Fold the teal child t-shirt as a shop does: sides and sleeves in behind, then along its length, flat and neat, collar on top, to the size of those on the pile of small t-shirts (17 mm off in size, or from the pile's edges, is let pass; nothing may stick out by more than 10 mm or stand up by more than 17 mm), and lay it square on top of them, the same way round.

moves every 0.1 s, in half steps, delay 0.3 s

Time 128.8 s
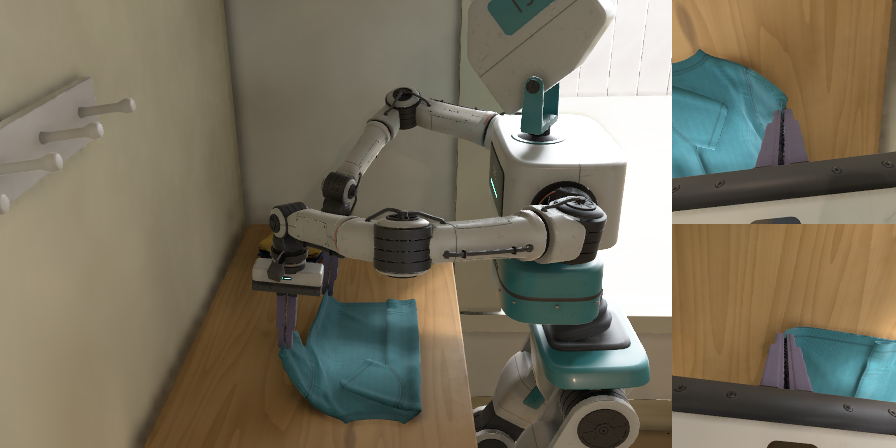C523 R490709629485599502599515492003e539614684 L472696554489599501401489508003e523617496

R520492499502500514500e508486506 L557482495501500504500
R518494499502500514500e508486506 L559488496502500506500
R520496499502500514500 L557494497500500506500
R520498499501500512500 L559498494499500504500e517488479
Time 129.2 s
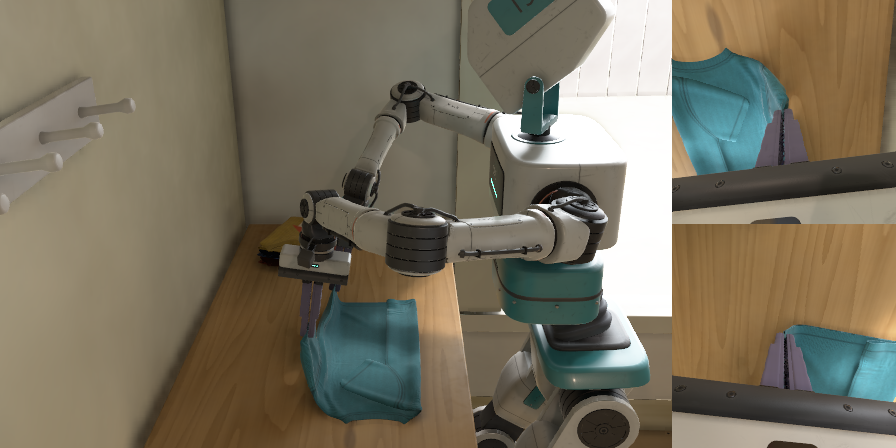C523 R494707629474597502596526492003e542611688 L483690553485599501401485508003e528612488

R520502499501500512500 L559504494499500504500e517492477
R520504499502500514500 L557510497502500506500e514498482
R520508499502500514500 L555516496502500506500
R518508499502500514500 L552520494500500506500
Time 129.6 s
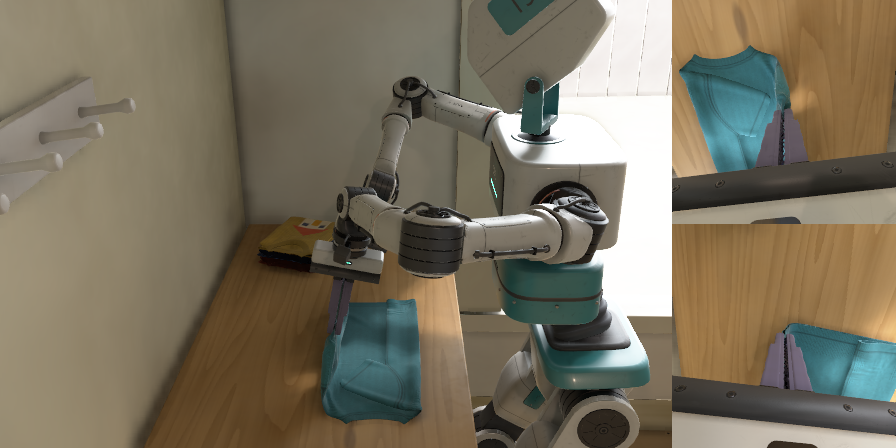C523 R499706628464593503593536492003e544610690 L496688552480598501402480508003e532609482

R518510499502500514500 L549528497499500504500
R516512500500500515500 L547532498501500504500
R514516498500500515500 L543536497502500506500
R514516498502500514500e489520491 L538538496500500506500
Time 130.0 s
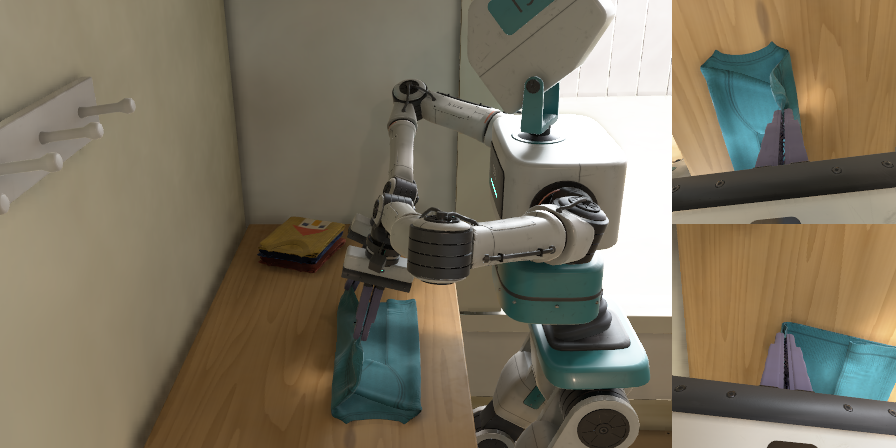C523 R503707628454589504588546493003e544611691 L508692551474597502404474508003e535610478

R512516499502500514500 L532542495500500506500
R510518499502500514500 L526546497500500506500
R506518500501500512500 L520546499502500506500e491526511
R504516499501500512500 L516544500502500506500
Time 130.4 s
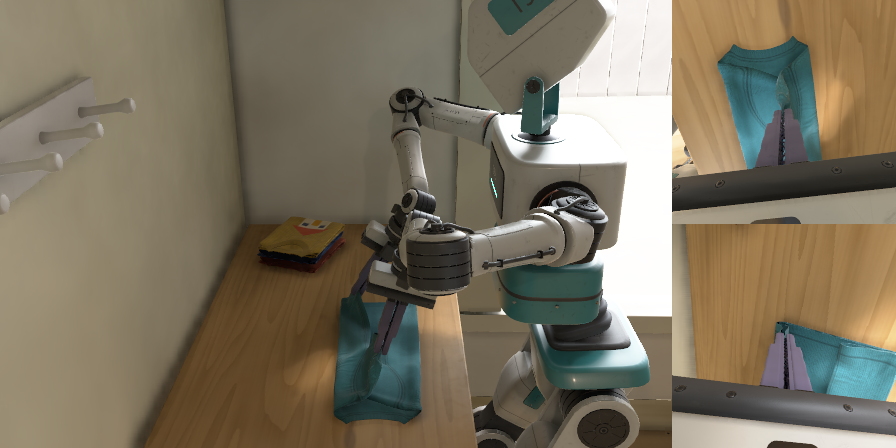C523 R506711628445583505583556493003e543616690 L518700551470595502405470508003e534614477

R504516499501500510500 L510538499501500504500
R502512499500500508500 L506530500501500504500
R500508500500500506500 L502522499
R500506500501500504500 L500514500499500502500
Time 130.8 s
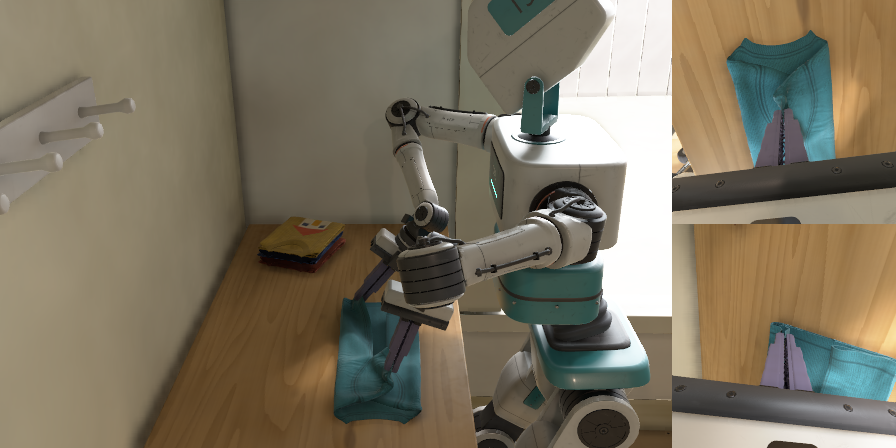C523 R508714628437577506577563494003e541623688 L522710550466594503406466507003e532620479

R500504500501500502500
L500502500
hold
hold
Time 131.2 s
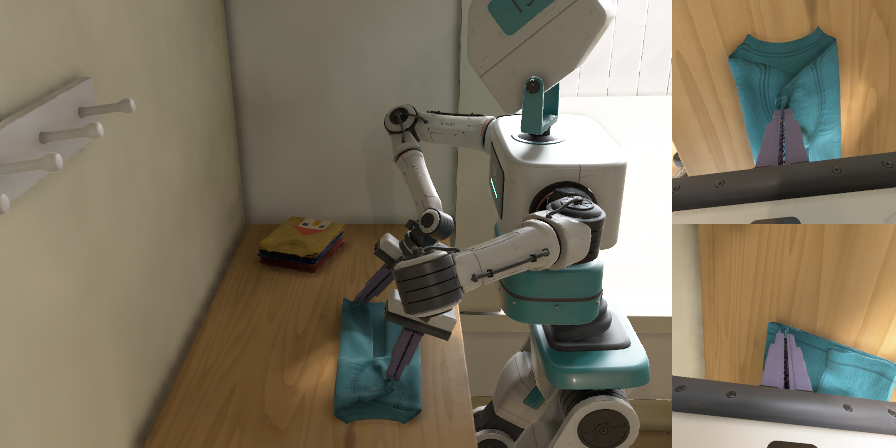C523 R508716627434575506575566494003e540626687 L522715550464593502407464507003e531624480

hold
hold
hold
R500500500500500500517 L500500500500500500525
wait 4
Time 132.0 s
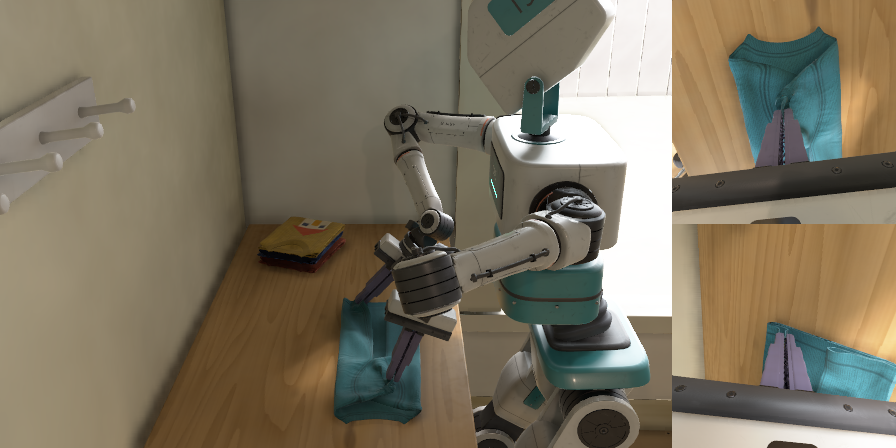C523 R508716628434575506575566494005e540627687 L522715550464593502407464507003e531625480

hold
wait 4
R504502501 L502500499
R510500499499500496500 L506500498501500496500
R516498500499500490500 L512500499500500492500
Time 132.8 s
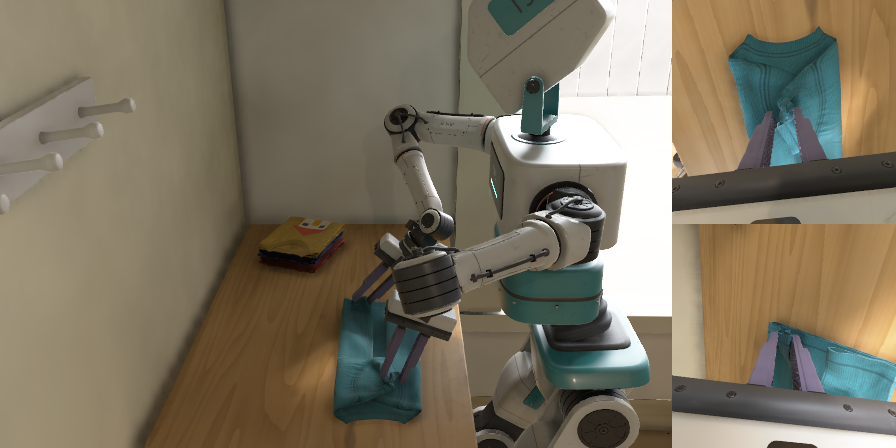C523 R508716628434575506574567494019e540626687 L522715550464593502407464507028e531625480

R520494499500500484500 L518498499499500490500
R524488498499498482500 L518496499498500486500
R524482498501496479500e508458508 L516492498499500482500
R523476500504492478500 L510482499499498482500
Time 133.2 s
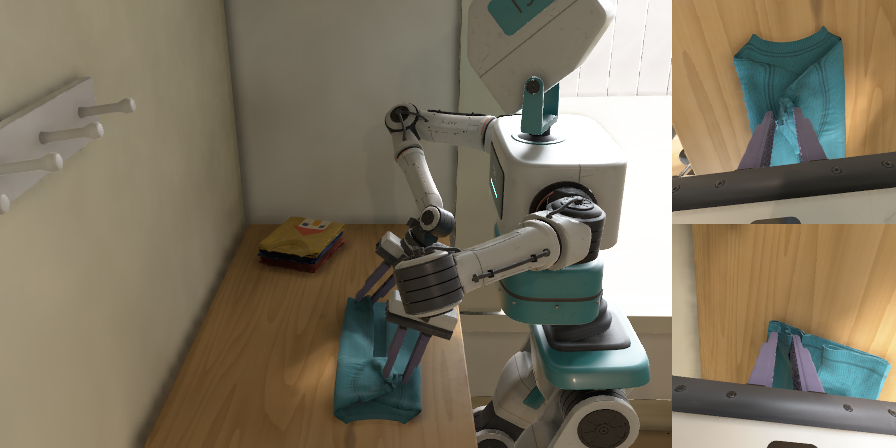C523 R510716627438578505578563494020e540626687 L524715550468595502406468507028e531624480

R520470499504488478500 L502466501500492484500
R517466502504488478500 L497454505500488484500
R515464502504488478500 L495450505500486485500e504464501
R515466502504486478500 L494454508501484489500
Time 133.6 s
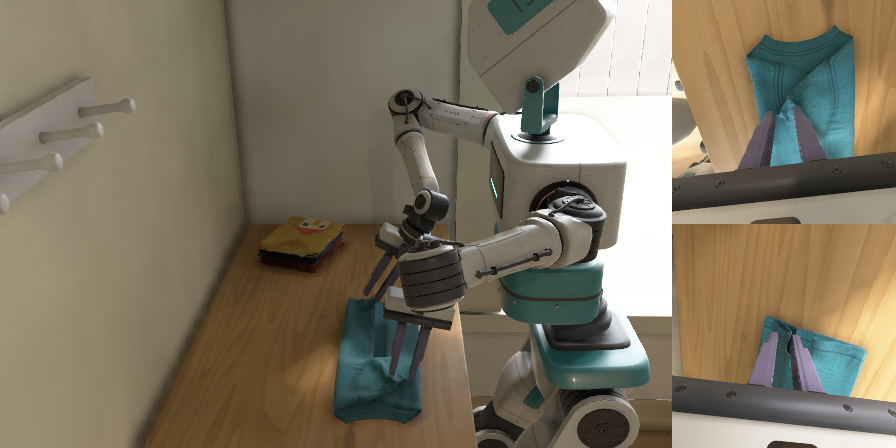C523 R516711627451587504587550498020e542617689 L527711550481598501402481506028e532621479

R515470502505484480500 L493462512502484493500
R515472502504482484500 L491468513501482496500
R517474502504480484500 L490472515499480496500
R518476504502478485500e521474509 L486474518499480496500
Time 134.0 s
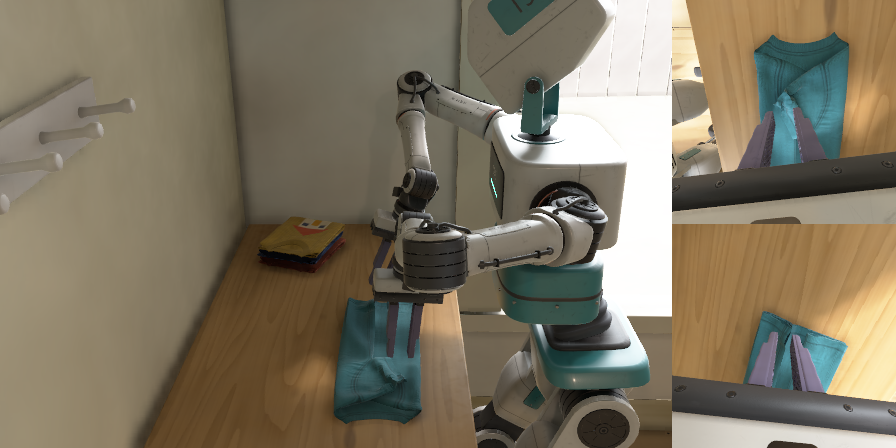C523 R519703627465594502593535509020e547607692 L526701551490599500401490495028e533614479

R516476506502478485500e522478511 L485476521501482496500
R517478508502480485500 L485476523501482496500
R516478506503480487500 L484478525501480498500
R517478508505478486500 L481482528501480498500
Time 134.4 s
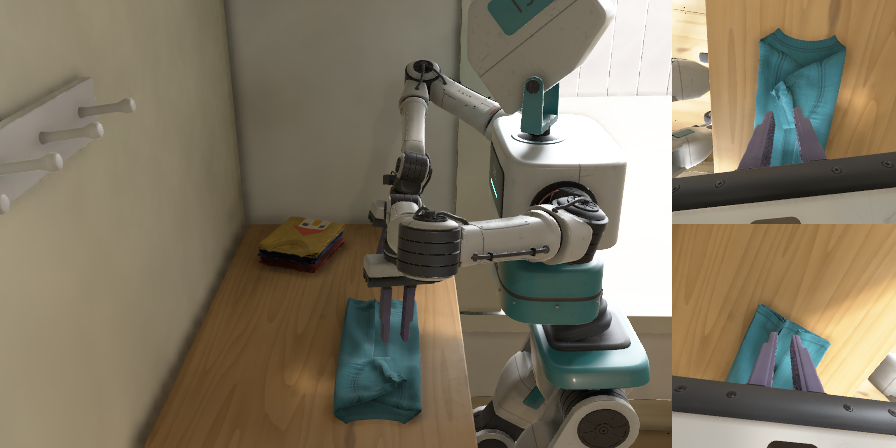C523 R523697628476597500594523525020e551600694 L524695555493600499402493480028e532611482

R517480508504478484500 L479484530501480496500
R515482508502480485500 L479486530501482496500
R515484510503480487500 L480490532501482498500
R515486508503482489500 L481494530501484498500
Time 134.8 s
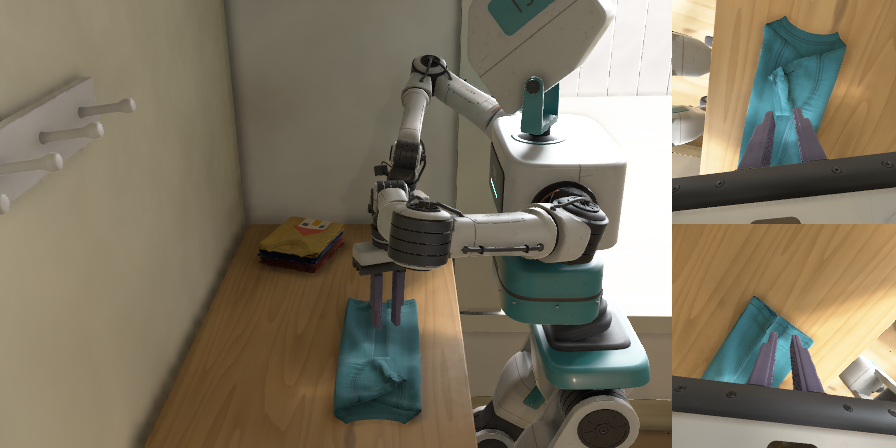C523 R527692630487599499590512541020e555598697 L520690561497600499406497465028e529609487

R510488508502486491500 L485496527501488498500
R507492504502490491500 L487498520499490498500
R507496504502492493500 L490500515500492500500
L494500508
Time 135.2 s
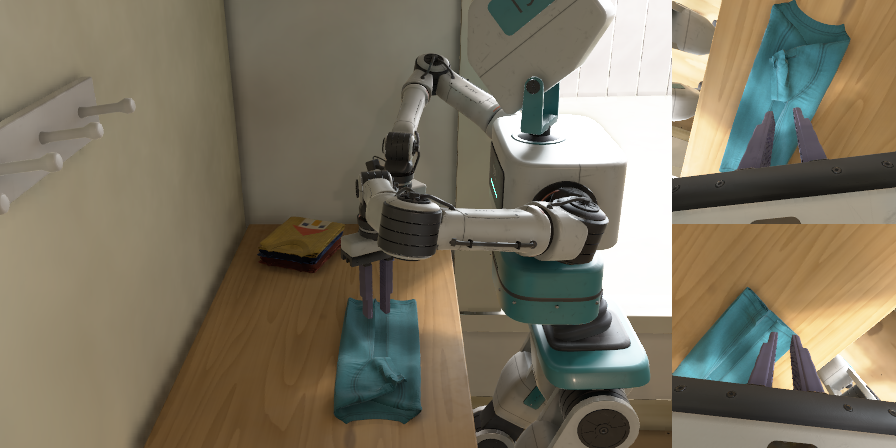C523 R530689631496600500584503554020e557598698 L516688568500600500412499453028e526608494

hold
R500500500500500500500 L500500500500500500500
hold
hold
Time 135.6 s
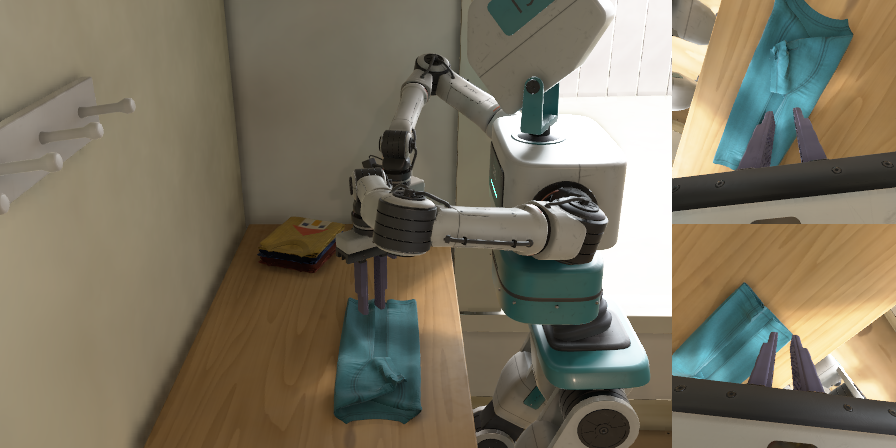C523 R531688632500600501582500558020e557598698 L514688571500600500414500449028e524608497

R501500498500498500513 L503500497500496500493
R501500496500494500500 L507502494500490500500
R502500491500492500500 L509504489500482500500e506492490
R503502489500488500500 L510506485500476500495
R507502486500486500500 L512506482500472500500
R505502482500484500500 L516508481500468500500
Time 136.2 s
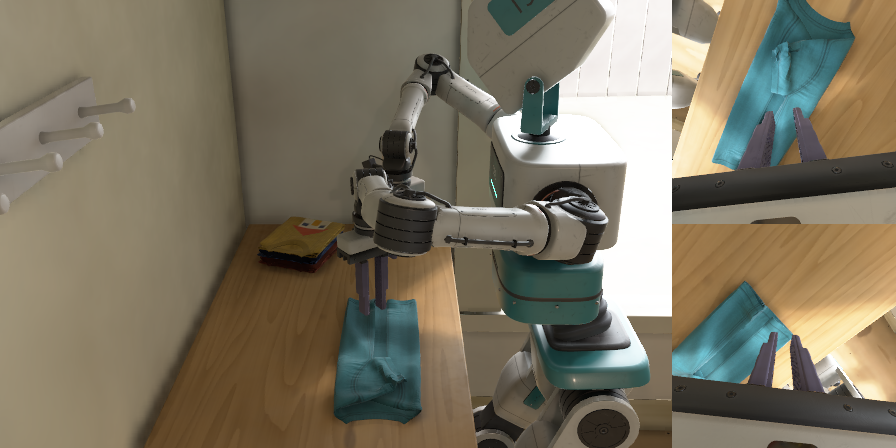C523 R531688632500600501580500559020e557598698 L514688570500600500416500446025e525608497

R505502482500482500500e488492485 L515512479500466500500
R505502482500482500500 L513514480500466500500
R505502482500484500500 L512514482500468500500
R505502482500484500500 L512516482500468500500
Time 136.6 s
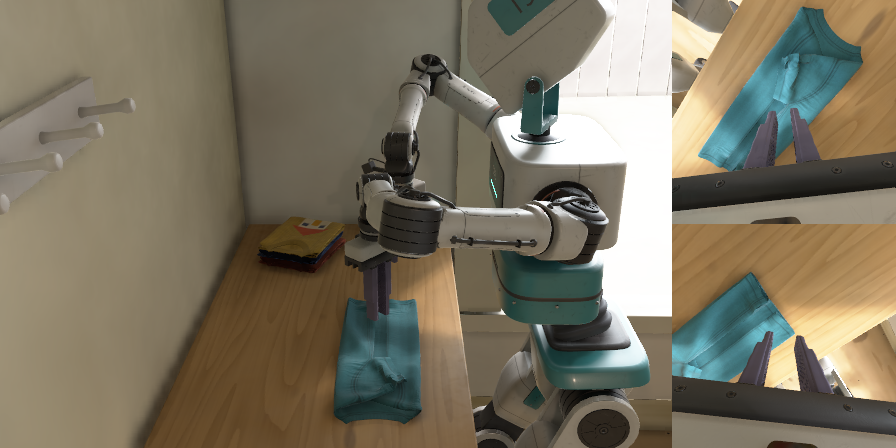C523 R532688629500600501574499567033e554597696 L517689566500600500429500429020e526607493

R504502482498482501500 L509516481500466500500
R505502482498482501500 L507516481500466500500
R506502484500484500500 L506518484500466500500
R505502482500484500500 L506520484500466500500
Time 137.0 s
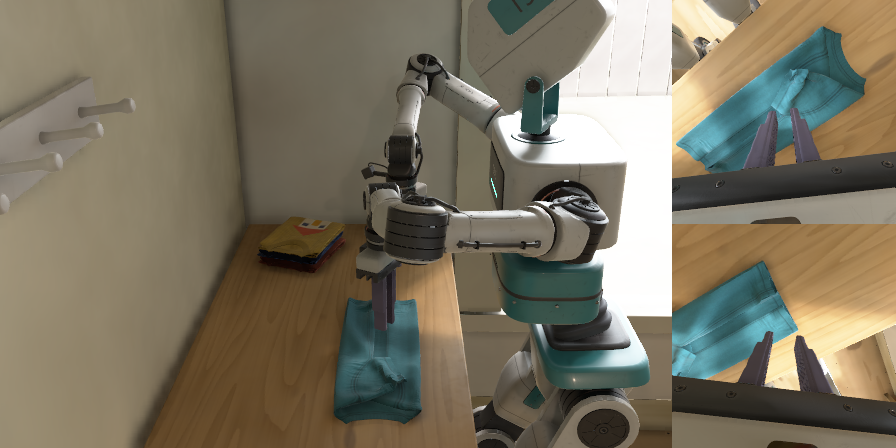C523 R533689625500600501564499577033e552596692 L520693562500600500450500414020e528608489

R505502482500482500500 L506520484499468498500
R505502482500482500500 L504520484499468498500e505506488
R506502484500484500500 L502522485500466500500e506502490
R505502482500484500500 L502522485500466500500
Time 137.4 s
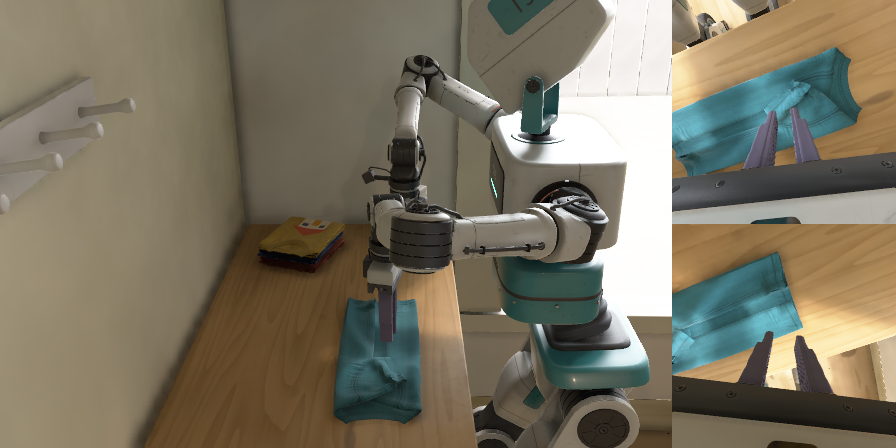C523 R535689621500600500553500585033e549597690 L521697558500600500475500403020e529610486

R505502482500482500500 L502522485500466500500
R504502482500482500500 L500524485500466500500
R504502484500484500500e491494484 L499524488500468500500
R506500484500484500500 L497524488500468500500
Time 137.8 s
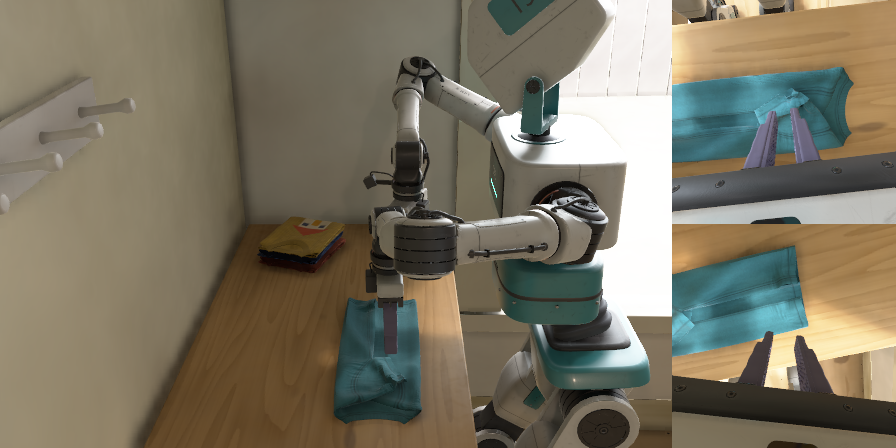C523 R536690617499600501542500591033e546597686 L522702555501600500500500400020e531612483

R505500482500484500500 L497526488500468500500
R504502482499484498500 L495528489498470501500
R503502487499486498500 L493530489498476501500
R504502491500490500500 L491530490500482500500
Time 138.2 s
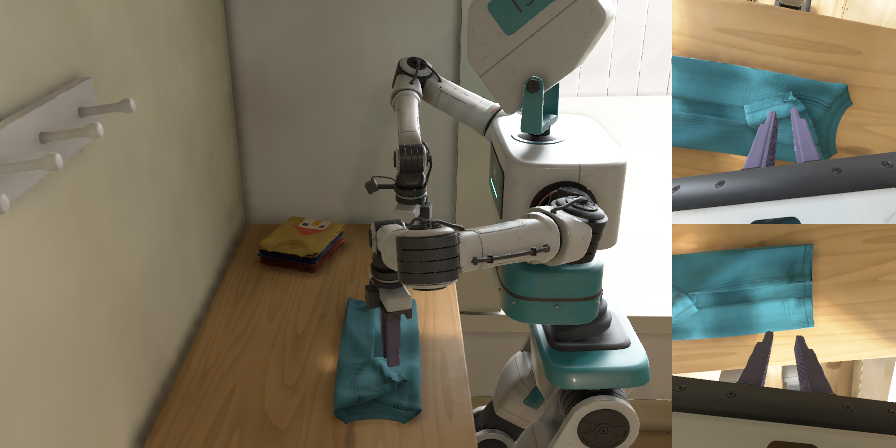C523 R537690613499600501529499596033e544596682 L522707552501600500526500403020e531615481

R504502493500494500500 L489526491501488502500
R503500495500496500500 L489522491501494502500
R499500498 L494512493500498500500
L499504498
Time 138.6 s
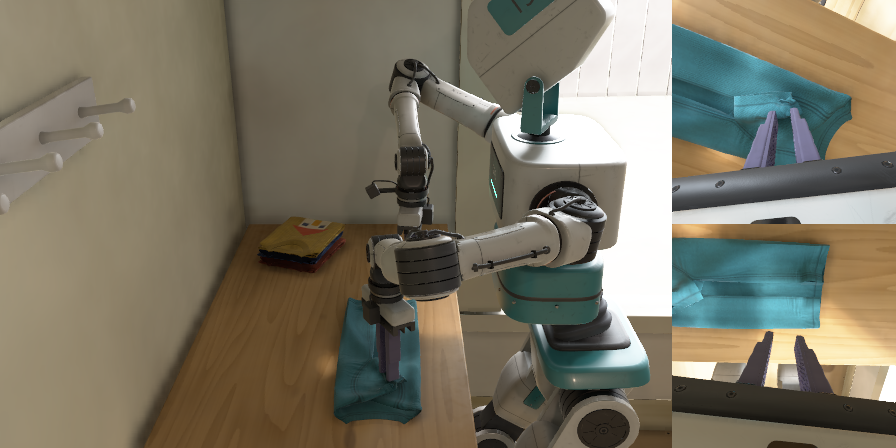C523 R538690610500600501519499598033e542597680 L520713549501600500544499410020e531618480

hold
hold
hold
L500502500
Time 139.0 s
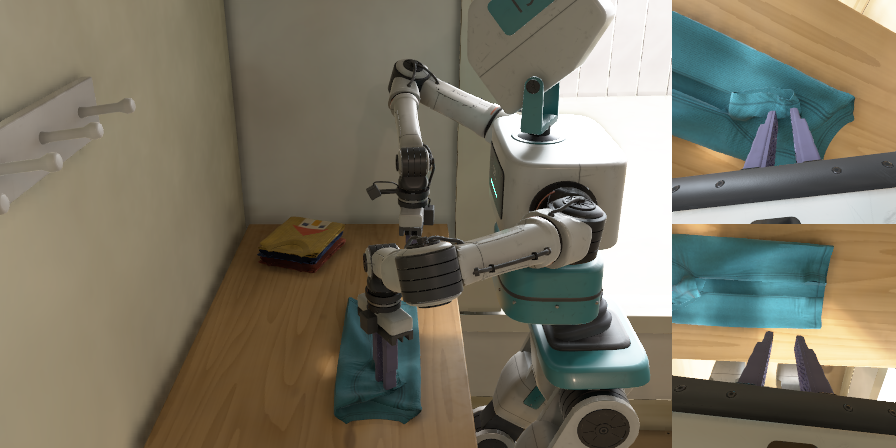C523 R538690609500600501517499598033e542597679 L519716548500600500546500411020e532620480

hold
L500502500
L500502500
hold
L500502500
L500504500
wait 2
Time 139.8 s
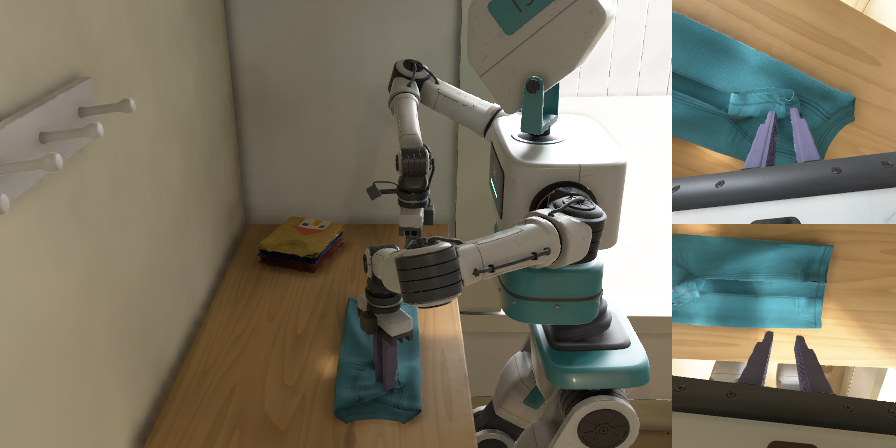C523 R538691609500600501517499598033e542597679 L519717548500600500546500411020e532620480

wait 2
L500502500
hold
L500504500
hold
L500504500
hold
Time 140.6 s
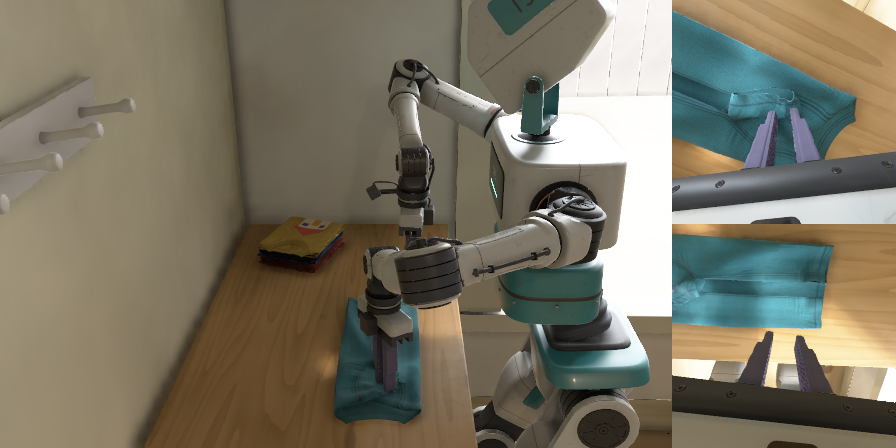C523 R538690609500600501517499598033e542597679 L519718548500600500546500411020e531621480

L500504500
hold
L502504499
hold
L500506500
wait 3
R501500496498498501500 L502498499500500500513
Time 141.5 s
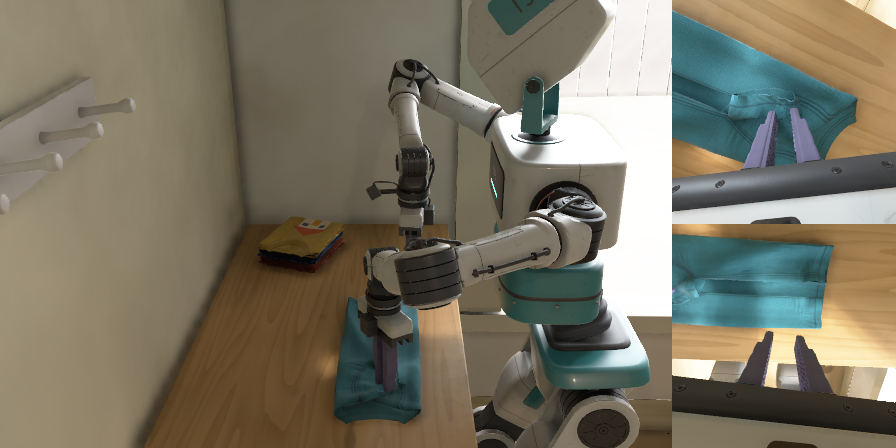C523 R538690609500600501517499598033e542597679 L519718548500600500546500411020e531621480

R501500489 L502492499500502500500
R500500485500496500500 L501482502
R501502479500496500500 L499472502500504500500
R501502475498496501500 L498468501500506500500
R501502473498494501500 L499466502500506500500
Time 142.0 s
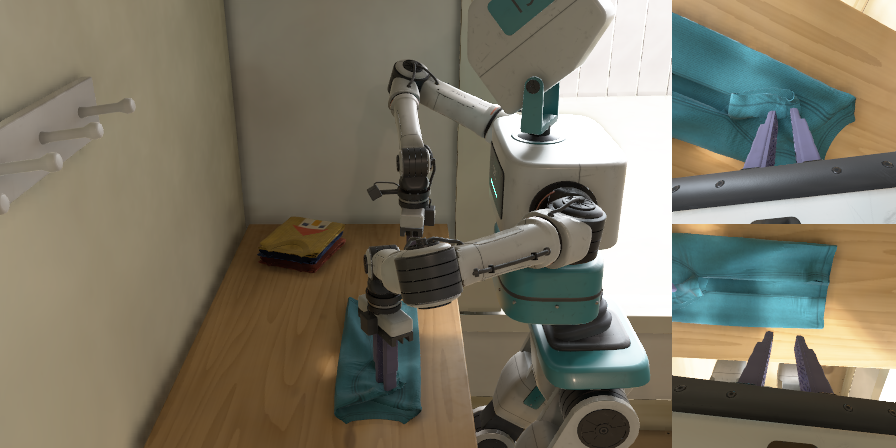C523 R538691608500600500516500599033e542597679 L519717548500600500546500411028e532621480

R502502470498494501500 L497468505500508500500
R502502470498494501500 L496472507498512501500
R502502470498494501500 L493472512498512501500
R502502470498494501500e490498472 L492472515498512499500
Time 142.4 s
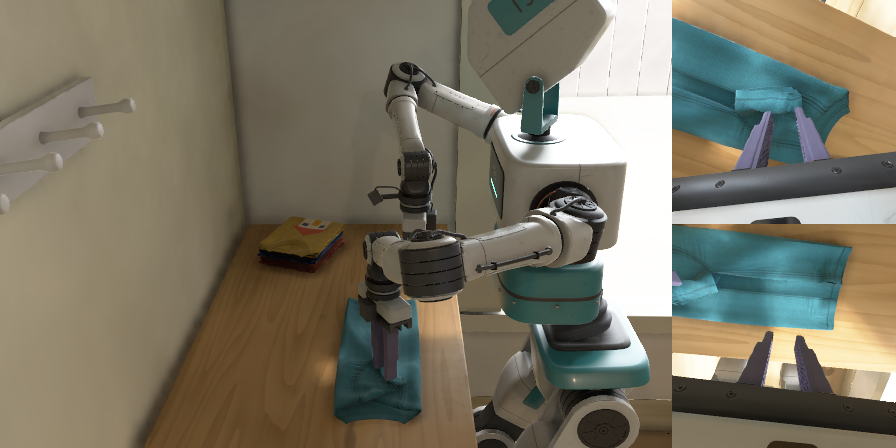C523 R538691602499600499512501599033e539597674 L519709549500600500542500409033e532617479

R500502471498494501500e492498469 L491474519499512498500
R500502471498494499500e491504475 L489476522499512498500
R502502470498494499500e491506475 L486478525498514501500
R502504470498494501500e492502471 L485478529498514501500
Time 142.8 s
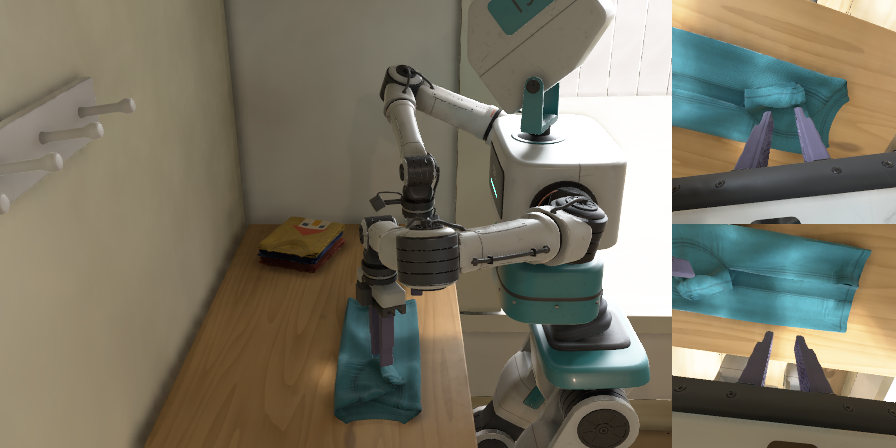C523 R539691595499600498507502600033e536597668 L517703552500600499533499406033e531614481

R502504470498494501500 L484478531498512499500
R502502470498494501500 L482480534498512501500
R502502470498494501500 L481482538500512500500
R502502470498494501500 L479484539500512500500
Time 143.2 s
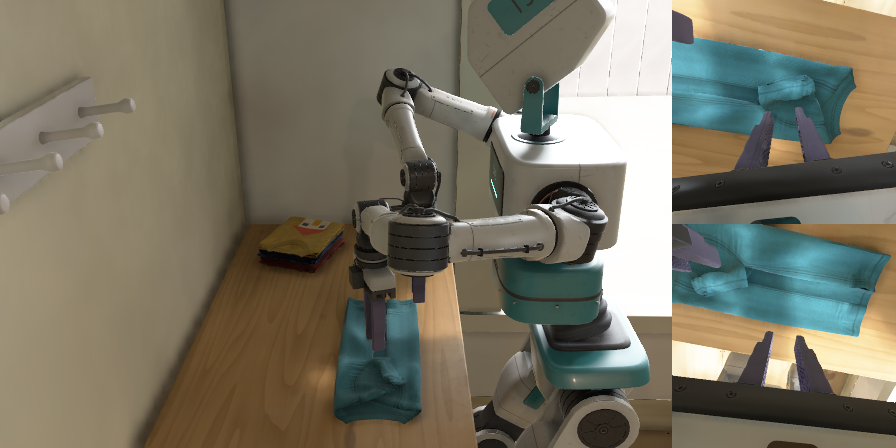C523 R539692589500600497503503600033e534598662 L514698557501600497523497403033e528612487

R503502472498494501500 L480488541498512501500
R501502475498494501500 L480490541498512501500
R501502479 L481492536500510500500e489492542
R501502481500496500500 L485496529500506500500
